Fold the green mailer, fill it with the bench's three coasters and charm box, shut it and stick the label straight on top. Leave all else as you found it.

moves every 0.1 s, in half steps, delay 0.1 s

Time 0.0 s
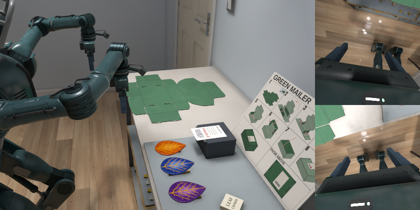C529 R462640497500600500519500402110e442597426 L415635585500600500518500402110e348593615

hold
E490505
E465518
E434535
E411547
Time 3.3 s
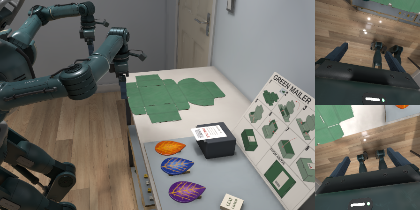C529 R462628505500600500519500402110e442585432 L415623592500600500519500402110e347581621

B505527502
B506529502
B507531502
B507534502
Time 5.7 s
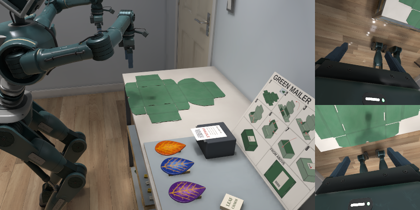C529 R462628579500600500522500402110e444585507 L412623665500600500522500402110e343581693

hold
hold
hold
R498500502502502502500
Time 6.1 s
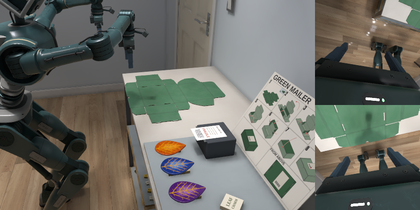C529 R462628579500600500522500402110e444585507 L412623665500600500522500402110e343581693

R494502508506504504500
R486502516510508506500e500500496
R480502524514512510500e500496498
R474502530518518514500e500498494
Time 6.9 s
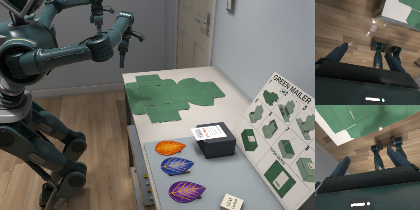C529 R451628590484596524497523403110e444585505 L412623665500600500522500402110e343581693

R449472555528542542500e500504486
R447462557527546550500e500504484
R451454557527552558500e500506480
R457444558525556568500e500508482
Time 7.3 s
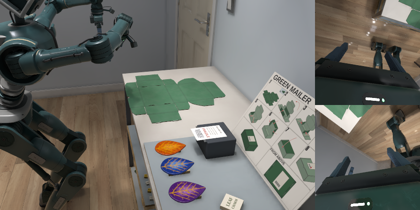C529 R440621603465579551455533417110e444586502 L412623665500600500522500402110e343581693

R467432554523558576500e498504478
R483424550519560584500e498504478
R502418544517560592500e498506478
R522416536517562598500e498510476
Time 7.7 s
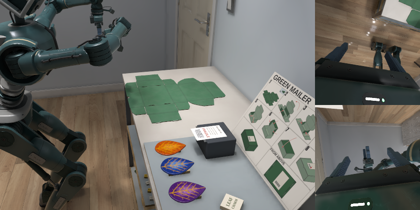C529 R434606614457544579412501452110e444587498 L412623665500600500522500402110e343581693

R548412527517562602500e498512474
R572414513519562606500e496510470
R594422497521562610500e496514470
R614438479523560612500e494514466
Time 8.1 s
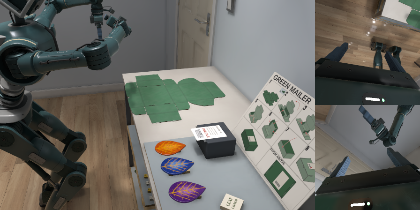C529 R446587619481507598425435490110e443588492 L412623665500600500522500402110e343581693

R624460463525560612500
R625486449523558612500
R619510435523558612500
R609536425523558610500
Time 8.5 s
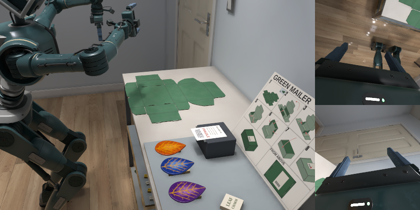C529 R473580610529494596500400494110e442591485 L412623665500600500522500402110e343582693

R593558419523556606500
R575574413521556600500e490510470
R555584407517556594500
R535588404513556588500
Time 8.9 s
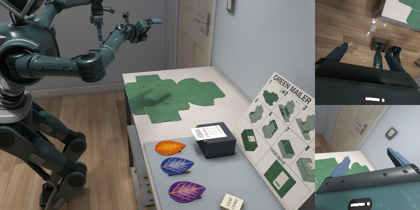C529 R492594592563519575563431465110e440594479 L412623665500600500522500402110e343582693

R517590404509556582500
R501586404505554574500
R489576408503552564500
R479568412499550558500
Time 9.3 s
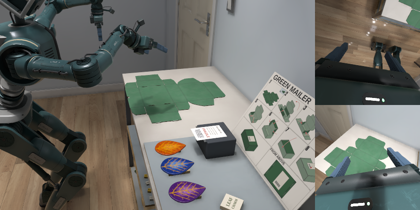C529 R495613570567555550570477432110e438595473 L412623665500600500522500402110e343582693

R473560416497548552500
R469550422496542546500e490492484
R467542430494538540500
R467532438492534534500
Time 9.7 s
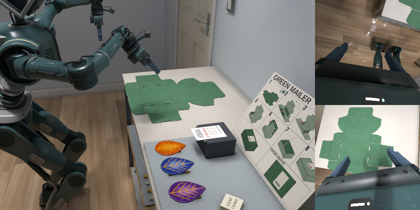C529 R489626552554580527546498411110e436595468 L412623665500600500522500402110e343581693

R469526448492528528500
R472518456494524522500
R476514466494518518500
R482510474496514514500
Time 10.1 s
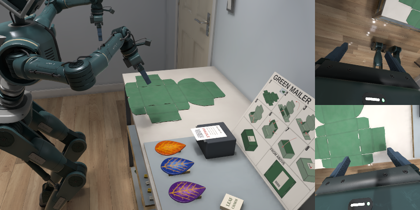C529 R482631541541590512527501404110e434595466 L412623665500600500522500402110e343581693

R490506484498510508500
R496502494498504504500
hold
R500500500
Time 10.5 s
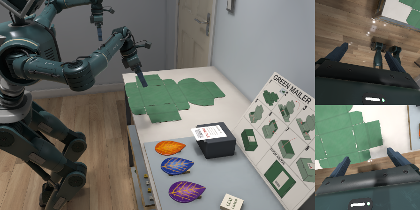C529 R480632538536593508521500402110e434595465 L412623665500600500522500402110e343581693

hold
hold
R524512506500500500460 L542516492502500494460
R546524510500500500460 L584530483502500490460
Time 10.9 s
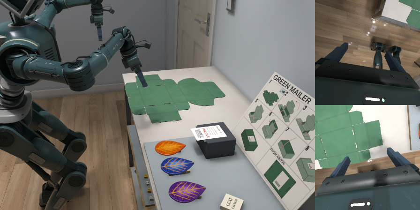C529 R481632538537593508522500402110e434595465 L413623665501600500522500402110e343581693

R556532511500500500460 L600538479502500488460e574478485
R554528511500500500460 L598536481502500486460e572486483
R552526511500500500460 L598536481502500486460e572484479
R552528511500500498460 L598536481502500486460
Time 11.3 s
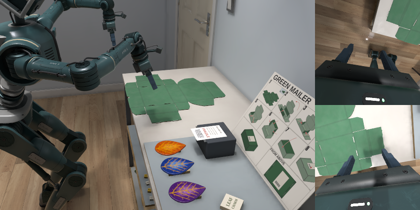C529 R493639541536593508521500402076e437597470 L434631661509600502522500402075e358576690

R554530511500500498460 L600536479504500486460
R554528513500500500460 L598536479504500486460
R554528513500500500460 L598534481502500486460e574502463
R552528511500500498460 L598534481502500486460e570506461
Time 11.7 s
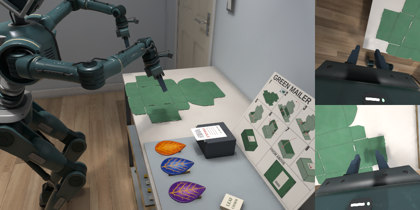C529 R505645543536593508521500402040e440600478 L456639657518598504522500402039e375575684

R552528511500500498464 L598536481502500486465e570514459
R552528511 L600536481502500486500
R552528511 L598534481504500486500
R550524511 L598534479504500486500
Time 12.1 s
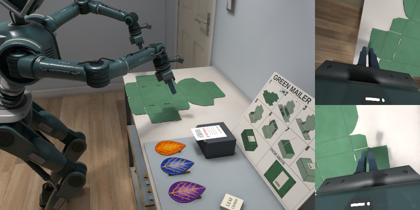C529 R516652546536593508521500402004e443603487 L477647653527596506522500402003e391578674

R530516506 L600536479502500486500
L592534481502500486500e559538439
L554520489
L518504496
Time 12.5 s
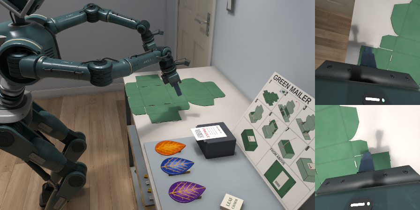C529 R522654547537593508522500402000e445605494 L497654649536593508522500402000e405586662

hold
hold
R514538490 L516540496
R526576482 L528578494500502500500
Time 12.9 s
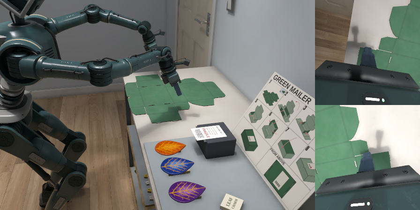C529 R522655547537592508521500402000e445605494 L498655649537593508522500402000e406587660

R526586482e500534520 L528588492
R518570486e500528520 L522572494
R506550494e498522512 L510552494
R498536498 L502536498
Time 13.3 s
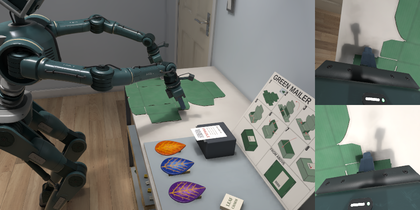C529 R527672544537593508521500402000e444612498 L504672647536593508521500402000e412599653

R498518500 L498518502
hold
L500502500
hold
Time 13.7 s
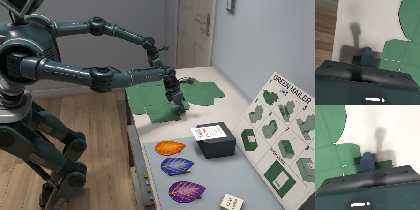C529 R527674543537592508521500402000e444614499 L503676647536593508521500402000e412602652

hold
L500504498
L500506500
L500506500
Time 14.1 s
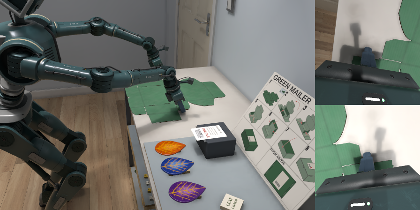C529 R527674543537592508521500402000e444614499 L503676647537593508521500402000e412602652

hold
hold
R480504502 L480504496
R460500502 L460500492500500500500
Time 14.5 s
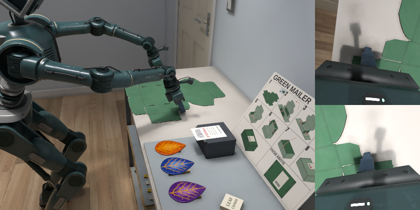C529 R527674544538592508521500402000e444614499 L503676647537593508521500402000e412602652

R440500497 L440500487e476460546
R434500491 L434502487
R434500487 L434502487e468476546
R434500487 L434502487e466484544
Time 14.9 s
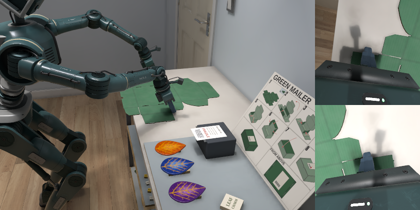C529 R514675542537592508521500402000e442614487 L491676644537592508521500402000e407595662

R436498487 L436502487e470484536
R438498487 L440502487e472484530
R450500491 L450502489e474496528
R462502494 L462502494e478512526
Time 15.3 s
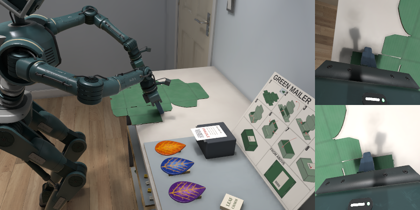C529 R500674539537592508521500402000e438613475 L477676641537593508521500402000e399591670

R480500496 L480502498
R494500498
hold
hold
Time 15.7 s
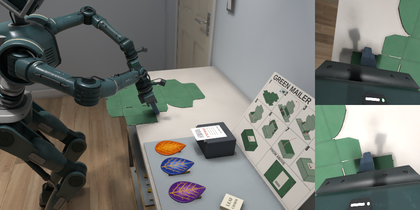C529 R496674539537593508521500402000e436613471 L473676641537593508521500402000e396592673

R492480518500494500540 L520470502498500500500
R480460540500486500540e510478512 L538444504494500500500
R461468560500476502540 L536454502484502498500
R447490573500470502540 L522486498472502498500
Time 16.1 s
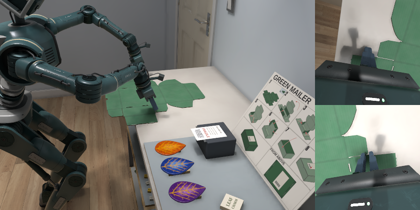C529 R493669544536593511529500404017e437611473 L478668641537593504521496402000e397591673

R439498581500468502540 L516504496466502498500
R437498581498466502540 L516506494464502496500
R437498581498466502540e516498540 L514506494464500496500
R439498579500468502540e516498544 L514506496466500498500
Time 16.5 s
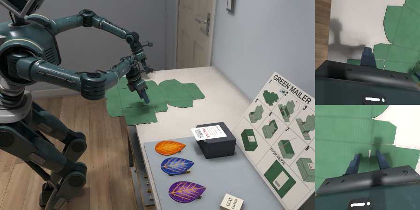C529 R479668562531593518552499414053e440611479 L482669640539590480519471406000e394597676

R439498579500468502540e514502546 L514504494466502498500
R437498579500466502540e513502552 L512504494464502496500
R437500579500468502535 L512504494464502496500
R443504571500470502500 L514504496464502496500
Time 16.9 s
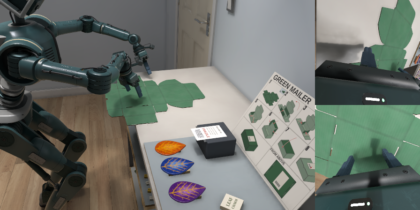C529 R465668579524594525572500430089e443611490 L485670639541580457517446417000e391606678

R466520546500482500500 L514502494464502496500
R486534518500492500500 L514502494466502498500
R496534504 L514500494466502498500
R500524500502500498500 L514500496464502496500
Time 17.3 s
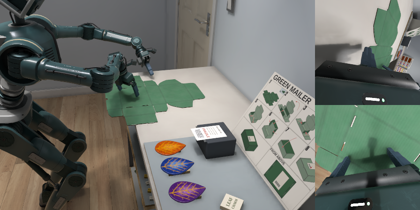C529 R458673588521594527579500439110e444614498 L488670638542565436515426434000e392616676

R502512498502500488500 L514502496464500496500
R502508498504500478500 L514502496466500498500
R502508498504500472500 L514500498466502498500
R502508498504500470500e498504496 L514500498468502498500
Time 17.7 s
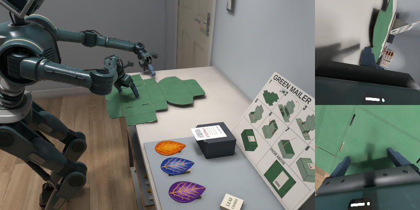C529 R458674588532590530579492439110e444616497 L491670638543544421512411457000e395625670

R502508498506500472500 L508504498480500498500e524520456
R502506498506500472500 L502504496e506516486
R502506498504500472500 L502504486500502500500e504510494
R502506498504500474500 L506500466500506500500e510504486
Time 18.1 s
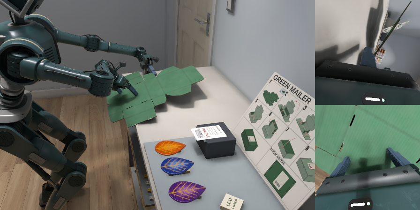C529 R458674588551579534575478438110e443617496 L492670637543533416510406468000e400630661

R504506498502500484500 L505500442500510500500
R504506498 L501500426500512500500
L495502422500510502500
R504506498498500502500 L491502430500508502500
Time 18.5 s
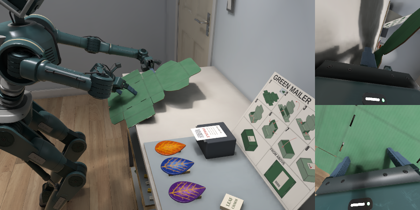C529 R458674588559573536573472438110e443620496 L493670623537533413508406468000e402631658

R504510498496500512500 L490502456500504500500
R506512498494500522500 L496500480
R504514498492500526500 L500502492
R504516498492500528500 L502502492
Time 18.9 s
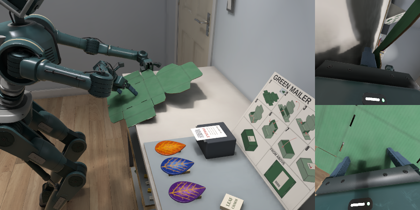C529 R458674588550579534576479439110e443618496 L491669615534533412507406468000e400633659

R504518498494500528500 L500502494
R504520498494502528500
R502520498494502530500
R502522498496500532500e502496506 L502498498
